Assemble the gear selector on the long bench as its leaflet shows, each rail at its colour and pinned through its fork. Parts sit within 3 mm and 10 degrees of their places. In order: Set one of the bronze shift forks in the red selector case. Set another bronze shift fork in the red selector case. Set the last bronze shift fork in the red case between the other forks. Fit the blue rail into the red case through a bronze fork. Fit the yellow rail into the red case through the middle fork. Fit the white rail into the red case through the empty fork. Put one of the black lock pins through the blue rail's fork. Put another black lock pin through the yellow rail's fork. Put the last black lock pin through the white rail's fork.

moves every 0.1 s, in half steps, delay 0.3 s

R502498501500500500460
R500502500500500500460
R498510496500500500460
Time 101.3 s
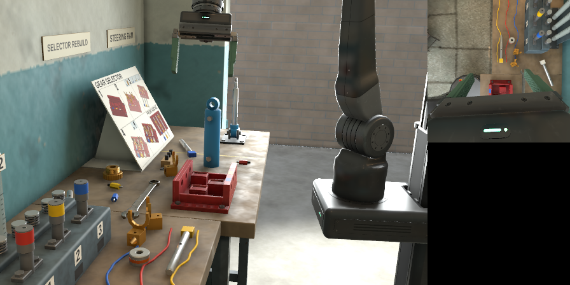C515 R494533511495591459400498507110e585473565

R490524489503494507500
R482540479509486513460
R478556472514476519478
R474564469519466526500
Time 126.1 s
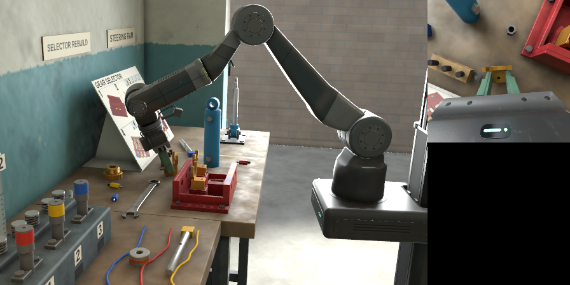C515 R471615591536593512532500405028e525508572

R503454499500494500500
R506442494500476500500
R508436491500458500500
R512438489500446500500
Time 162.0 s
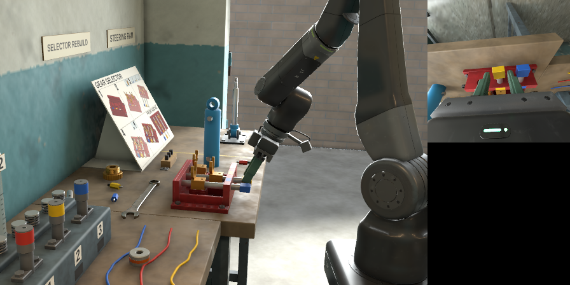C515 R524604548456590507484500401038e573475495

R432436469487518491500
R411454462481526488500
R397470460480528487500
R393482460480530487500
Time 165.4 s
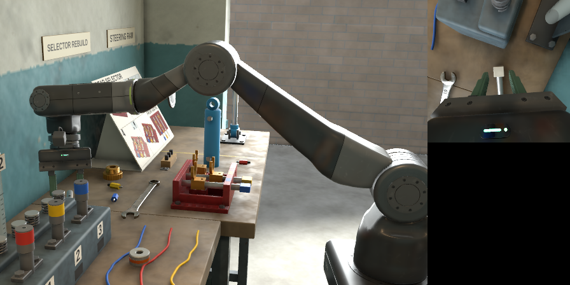C515 R420610506507597475403501474044e500526489

R502508497
hold
hold
R502498501500500500460
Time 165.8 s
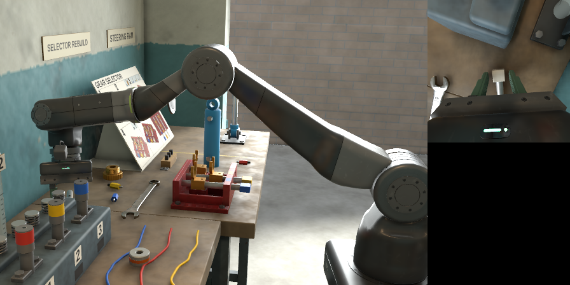C515 R420617505506597475403500475044e499528489

R502498501500500500460
R503498499500500500460
R503498499500500500467
hold
hold
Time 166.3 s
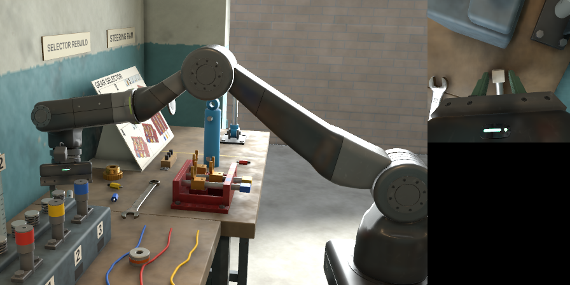C515 R420617505506597475403500475033e499528489

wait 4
R501490498
R503480499
R503462499
R506446502502498501500
R518420505502494501500
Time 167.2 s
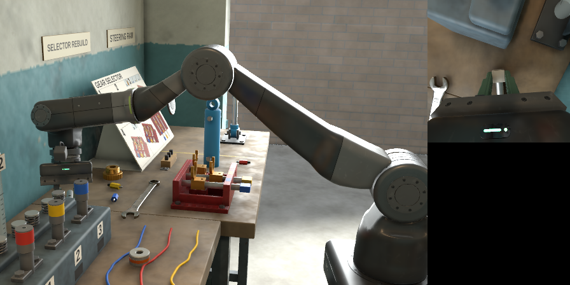C515 R420616505507596474403500475025e499528489

R534404510502490501500
R559404519502484501500
R584418525503480499500
R602438530503476499500
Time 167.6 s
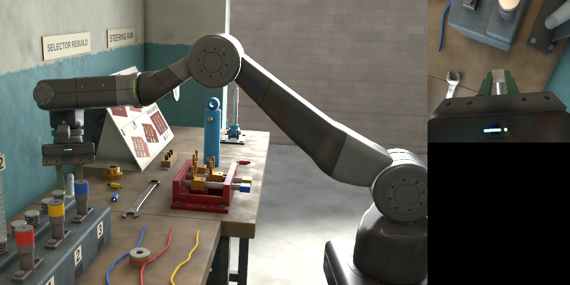C515 R423603505507596474404500472025e502522489

R612458533500474500500
R617478537500474500500
R619488536503474499500
R621492537503474499500
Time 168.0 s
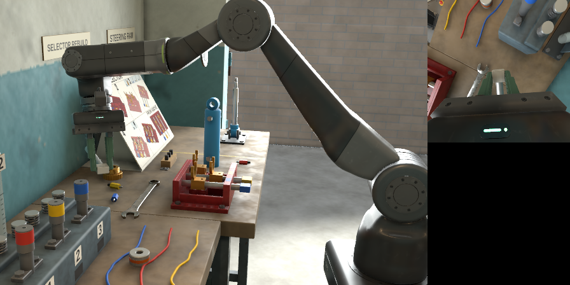C515 R442587511511597476410499457025e516505490

R621494537501474498500
R619494536501474498500
R619494536502474501500
R622494535502474501500
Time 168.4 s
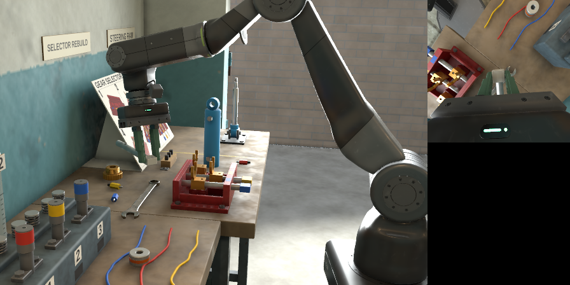C515 R468585519515597479420499441025e532491491

R622494535503476499500
R619494536503476499500
R619494536500474500500
R619494536500474500500
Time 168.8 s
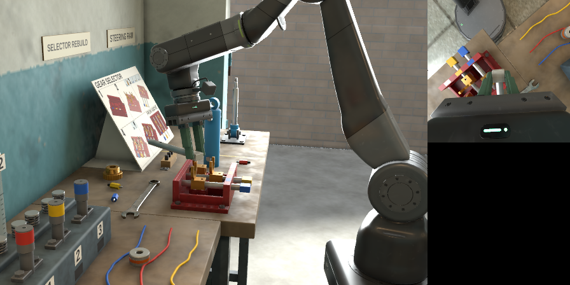C515 R495584527519597482433499426025e548482492

R619494536503474499500
R619494536503474499500
R619494536502474501500
R618496538502474501500
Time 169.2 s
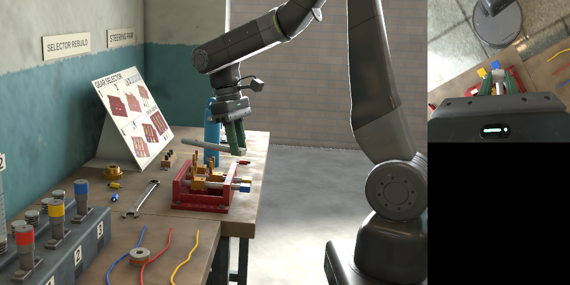C515 R521583535522596486448499415025e562476491

R618502538503474499500
R613516539501474498500
R602536541500476500500
R567568540502480501500
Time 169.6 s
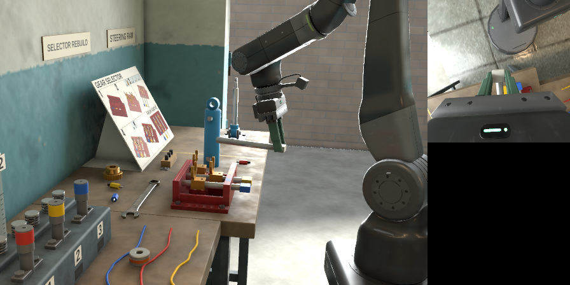C515 R547583544524597491466500406025e575473488

R531590534503486499500
R500580522501492498500
R485558509502496501500
R483536501
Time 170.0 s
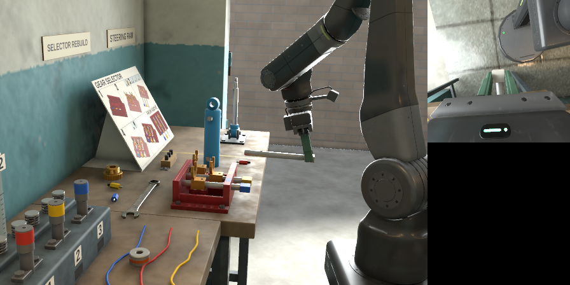C515 R565594552526597495481500402025e578473492

R488518500
R494506501
hold
hold
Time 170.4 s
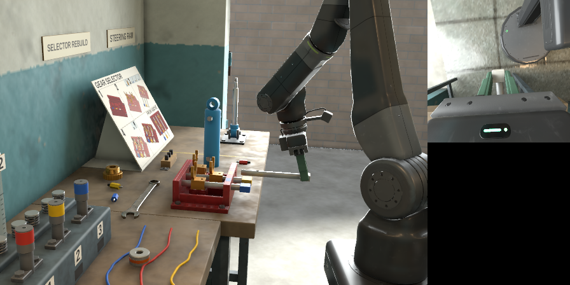C515 R563606554526596496484500401025e570477503

hold
R494498498499498502500
R489498498
R486496500
R483496501
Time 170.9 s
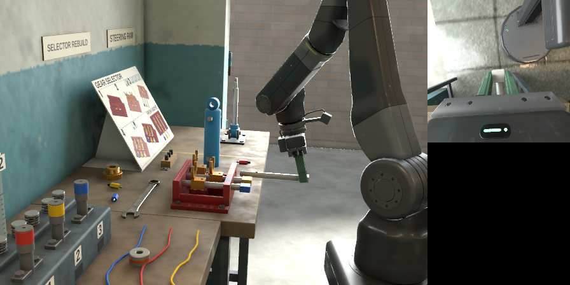C515 R563607555526596496484500401025e569478504

R477498502501500503500
R469498504
R455496504
R444496507
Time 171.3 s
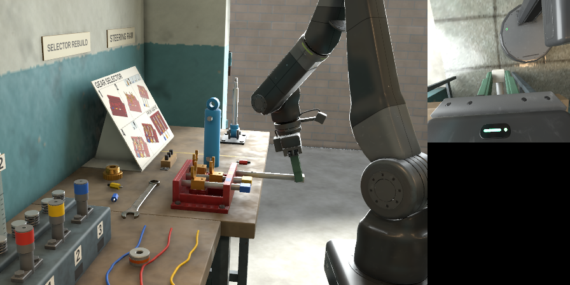C515 R559607555526596495484500401025e567478504

R438498508
R435498508
R435498508
R438496508
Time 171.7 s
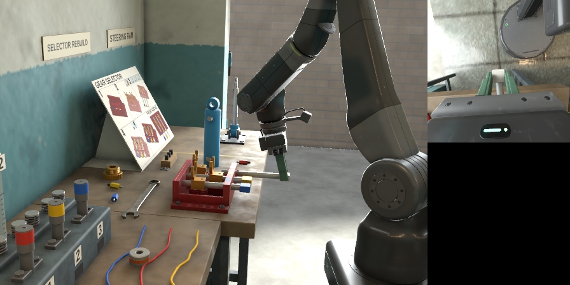C515 R549606557526597496485500401026e563480505

R445496508
R452498505
R465498503
R475496503
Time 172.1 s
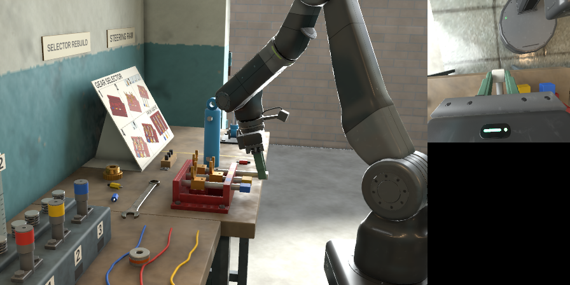C515 R535606559526597496484500401026e556483507

R485496502
R490496501
hold
hold
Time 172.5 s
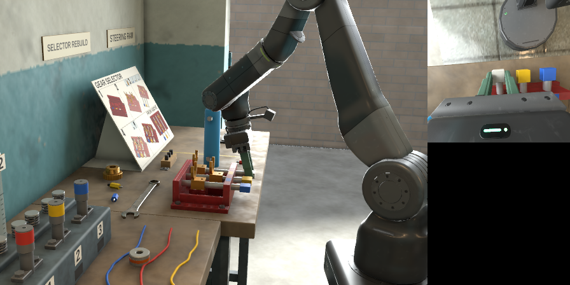C515 R527607560526597496484500401025e551486508

R499498497500500500512
hold
hold
hold
hold
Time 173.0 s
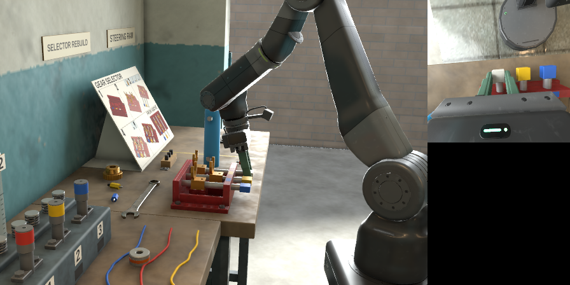C515 R526606560526596495484499401025e550486509

R506492499
R508482498
R506468502
R499460509502502501485
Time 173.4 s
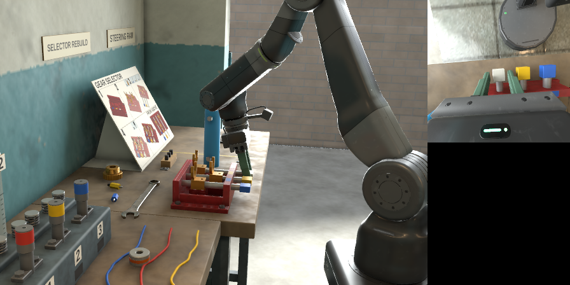C515 R526606560526597495484499401037e550486509

R473454530508512505500
R448452552516522508500
R432458566523530512500
R423464569525538516500
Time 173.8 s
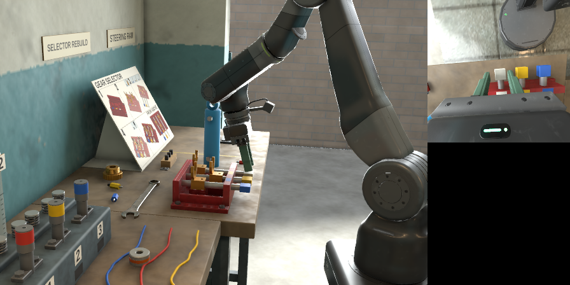C515 R527601561525597496484500401037e553484507

R420466570528540520500
R419470571528540520500
R419470571526542522500
R419472571524542525500
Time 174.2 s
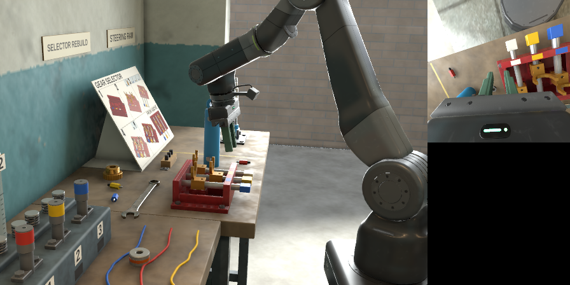C515 R512591575517598506462512408022e551486509

R419478571523540527500
R418486573522540528500
R419500574521540530500
R423518572519538529500
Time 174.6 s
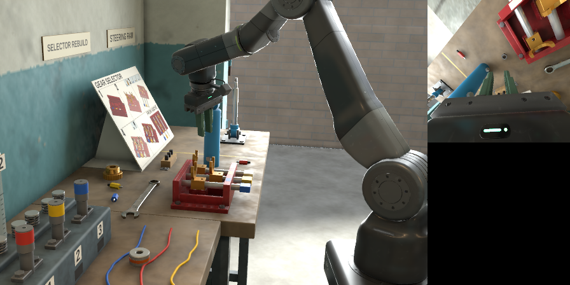C515 R494585591505598522433520429022e545491513

R434546562518536531500
R450570549517532530500
R471570531510522521500
R489558514505510510500
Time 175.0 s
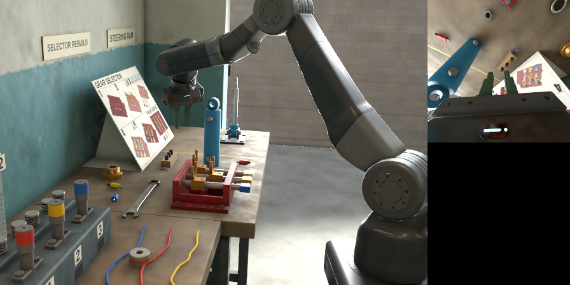C515 R476585608494593536411512456022e536500520

R498540503
R500522500
R501508498
hold
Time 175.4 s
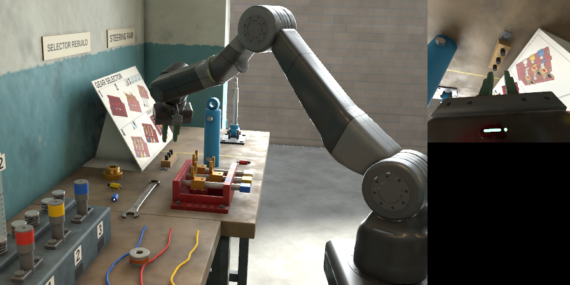C515 R468600616488588545404501473022e529509525

hold
hold
R503508499
R502520501
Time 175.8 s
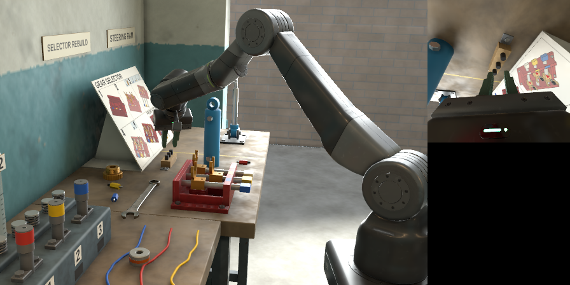C515 R468603616487588545404500472022e528510526

R500530504
R500532504
R501524503501500503500
R500512500
R501504498500500500500
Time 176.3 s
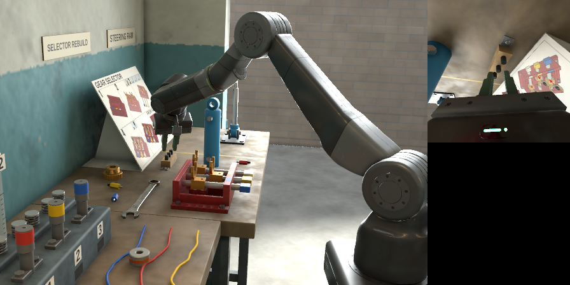C515 R468607617487588545404500472022e527512527

R501502498
hold
R501498498500500500477
hold
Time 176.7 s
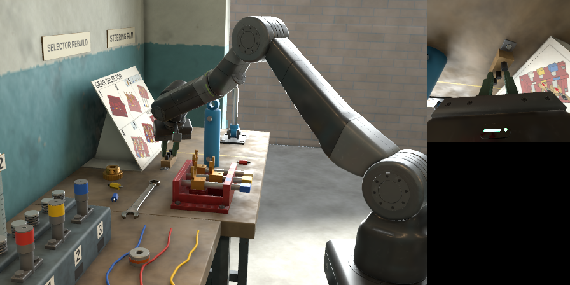C515 R468611618487588545404500472022e526514529

hold
hold
hold
hold
hold
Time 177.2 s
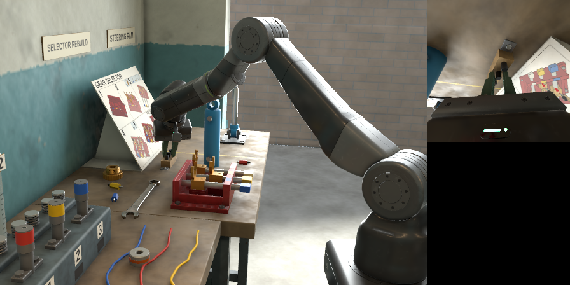C515 R468611618487588545404500472011e526515529

hold
R502490497
R502480497
R501468498
R501456498
R504436493500496500500
R508418484500488500500
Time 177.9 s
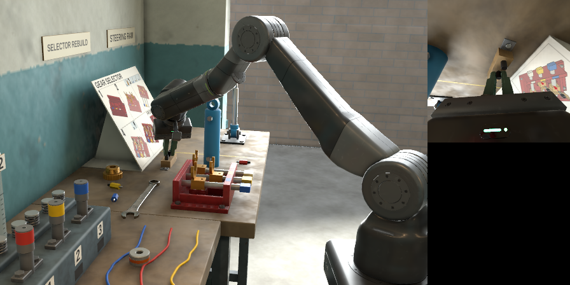C515 R468610618487588545404500472011e527514528

R513406465500476500500
R519404444500466500500
R527418425500460500500
R532438409500460500500
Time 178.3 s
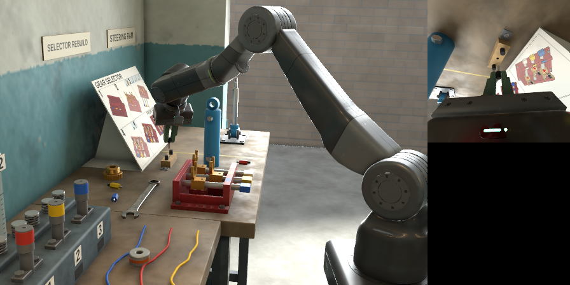C515 R468596616485588545405500468011e531507525

R535460397500460500500
R537476391498458499500
R539490387498458499500
R539498387498460499500
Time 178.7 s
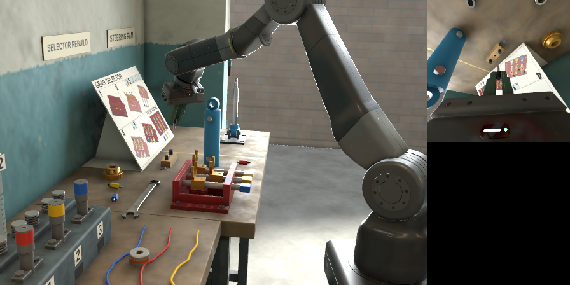C515 R473579601473588539418500443011e544491513

R539500387500460500500
R540504386500458500500
R540512386498458499500
R538520392498460499500
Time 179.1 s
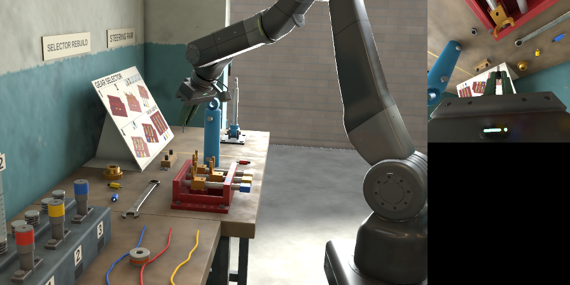C515 R482576576462588529440500420011e558480499

R534540398498462499500
R530558412498466499500
R519560444498478499500
R509550475
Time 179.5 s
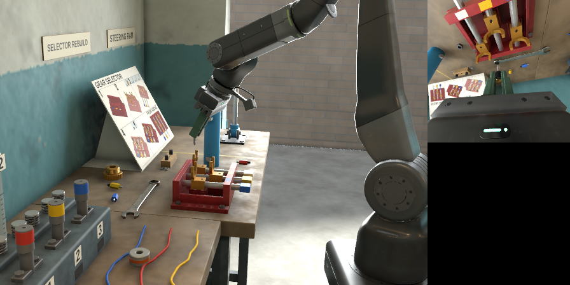C515 R490579552455588516468500405011e570474488

R503536492500498500500
R501520498
R503508499
R501502498
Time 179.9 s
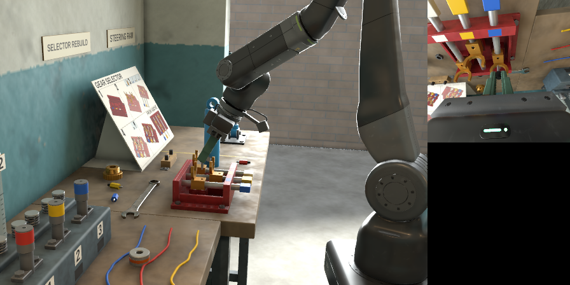C515 R494591539454588507484500401011e569474487

hold
hold
R500502500
R500506500
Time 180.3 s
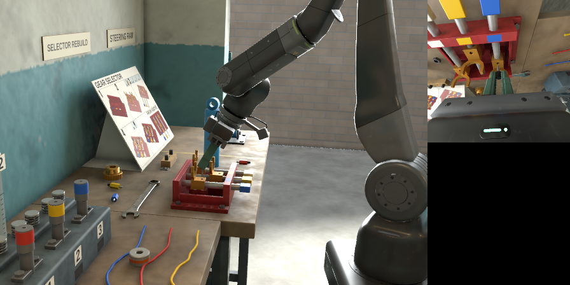C515 R494594539453588507484500401011e567475488

R500510500498500499500
R500512500
R500514500
R500516500
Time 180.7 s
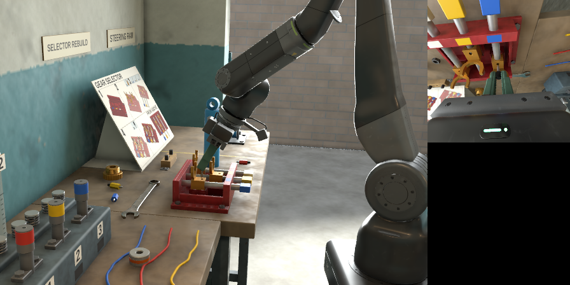C515 R494595539454588507484500401011e567475489

R501516498
R501516498
R501512498
R503508499
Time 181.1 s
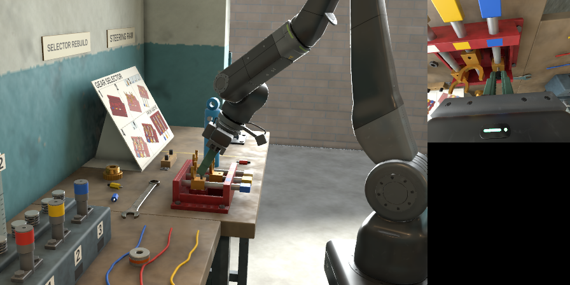C515 R494598539454589507484499401011e564476491

hold
R501500498
hold
hold
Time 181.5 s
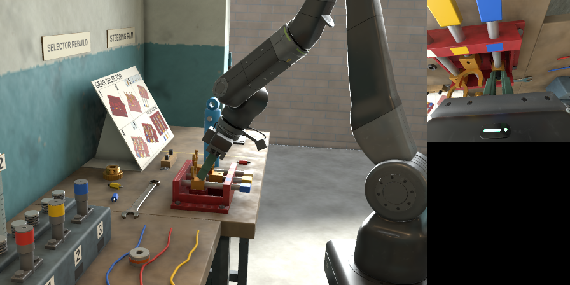C515 R494601539454588507484499401011e562477492

R500500500500500500510
hold
hold
R501500498
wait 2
R501496498
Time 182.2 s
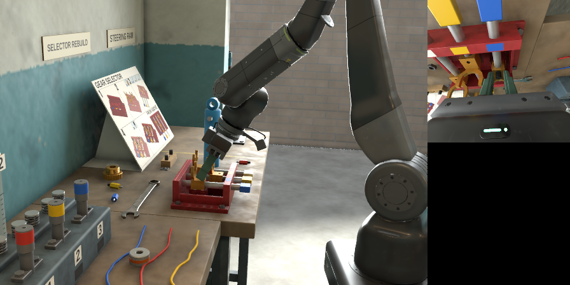C515 R494601539454588507484499401021e562477492

R504488498
R506474499
R507460500
R505442515500500500503
R498428537
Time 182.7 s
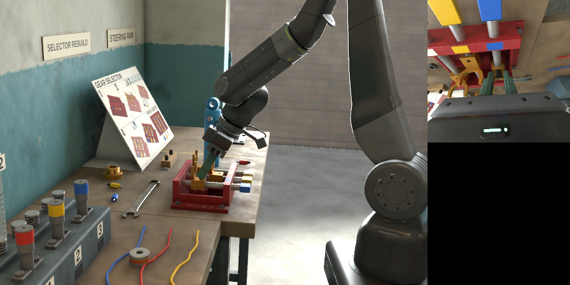C515 R494599539454589507484499401021e563476491

R487434565500504500500
R472456592499514497500
R464480601496528495500
R464498598497542493500
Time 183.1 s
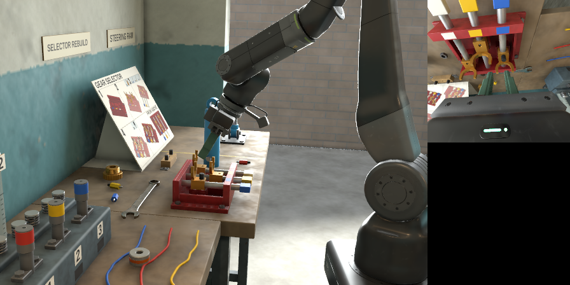C515 R494586545454589507484499401024e570474488

R466506594498552492500
R463506591499554494500
R463508591502554497500
R463508591504556498500
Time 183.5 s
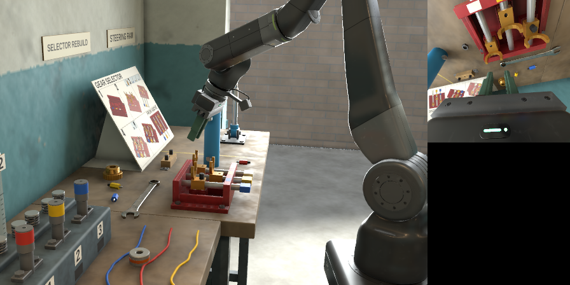C515 R487583567461591515460498408024e562478497

R461508591504556500500
R462508589506554502500
R465512592508554505500
R468520591510552506500
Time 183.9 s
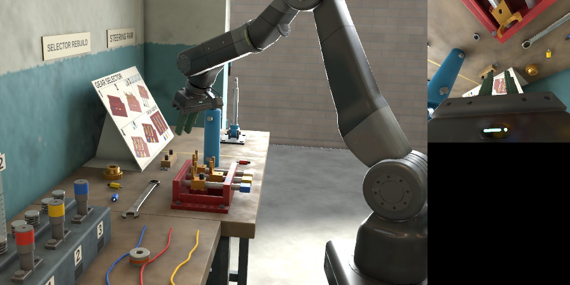C515 R479584587473592529426500433024e549486507

R477534592508540505500
R485548595505522503500
R494554579503508502500
R498552548
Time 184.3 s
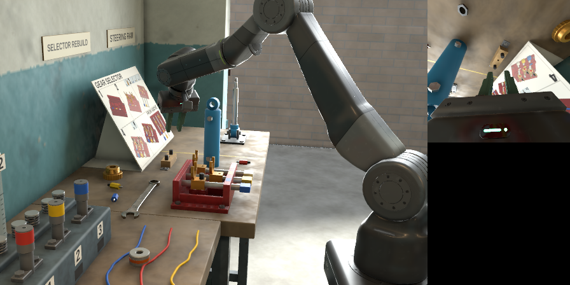C515 R471589608485589542406500466024e537498518

R498538522
R498524506
R500512500
hold
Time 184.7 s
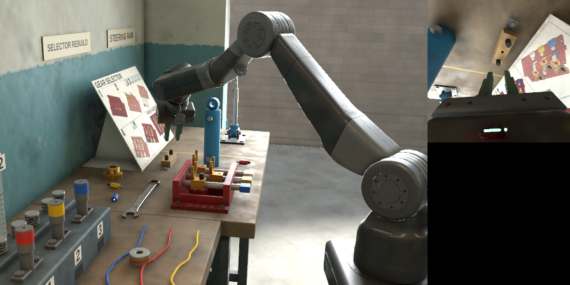C515 R470600623487589544404500473024e530511529

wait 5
R502496497
hold
hold
R501498498
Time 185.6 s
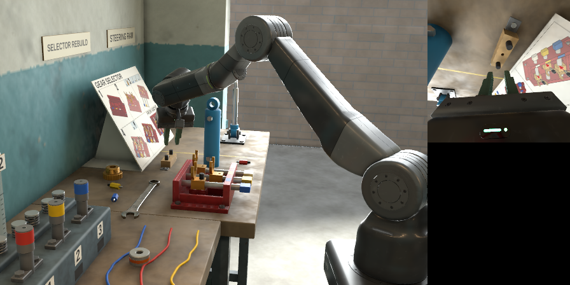C515 R469603624487588545404500473024e529514530

R501500498
R500508500
R502518501
R501528503
R500532504
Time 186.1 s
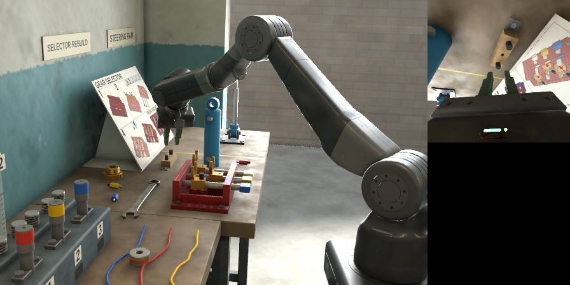C515 R469603624487588545404500472024e529514530

R501524503
R502514501
hold
hold
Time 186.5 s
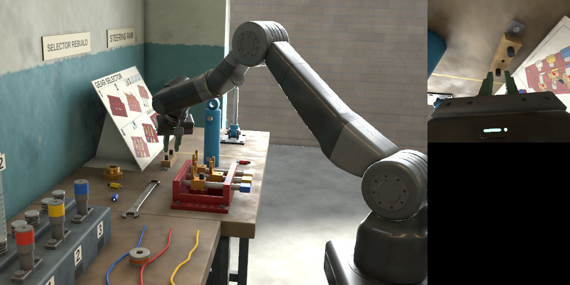C515 R469610625487588545404500473024e527517532

R501498498500500500476
R501498498
hold
hold
hold
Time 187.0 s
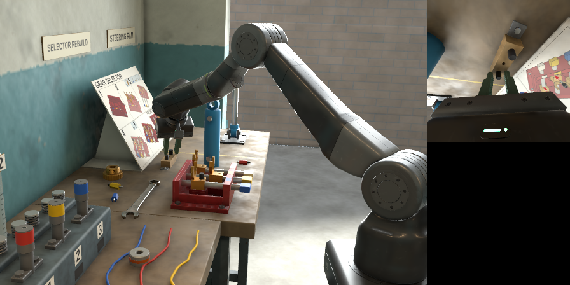C515 R469611625487588545404500473024e526518533

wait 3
R501490498
R501480498
R501468498
R502456497
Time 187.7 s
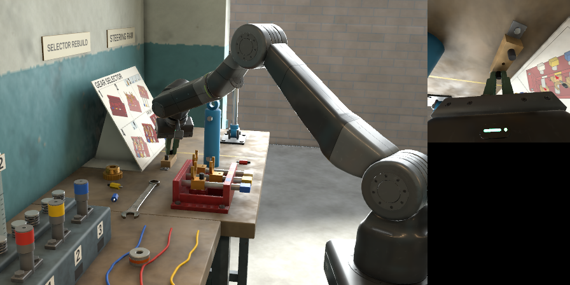C515 R469611625487588545404500473011e526518533

R502436497498496499500
R503416495496490500500
R505400492490480496500
R509394482485470493500
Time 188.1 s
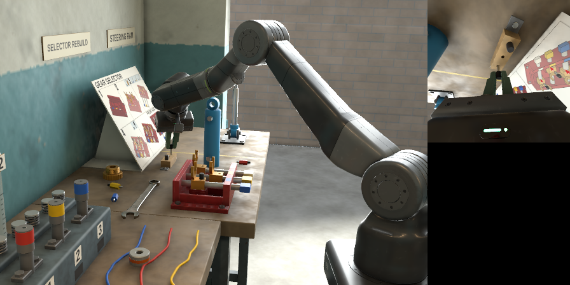C515 R469605625487588545404500473011e528516532

R516410456484466492500
R527436427484464492500
R537464405487462491500
R545488393492462495500
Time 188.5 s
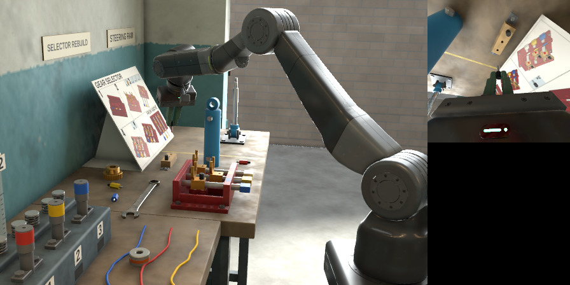C515 R470585623484592536409500459011e533509529

R550498389495464497500
R553500391498464499500
R555500392500464500500
R556498394500464500500
